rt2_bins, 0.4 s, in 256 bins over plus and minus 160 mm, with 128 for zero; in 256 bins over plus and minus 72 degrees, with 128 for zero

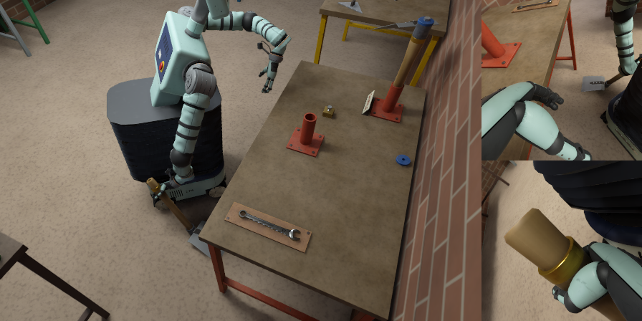R -169 -289 298, -77 -61 -16, -38 65 -66, 1, tips 8 32 100, 18 48 102, 4 43 102. L 448 -96 722, -40 31 -86, 8 95 30, 75, tips 13 5 105, 18 -83 105, 3 -83 106. Base. Camera 65 -1240 1657, 14 61 -78, 97 -26 -3

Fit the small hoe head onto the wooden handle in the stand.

0 128 128 141 127 127 128 255 129 128 128 128 128 128 128 128 127 128 128 128 128 128 128 18 128 128 128 128 128 128 128 128 128 128 128 128
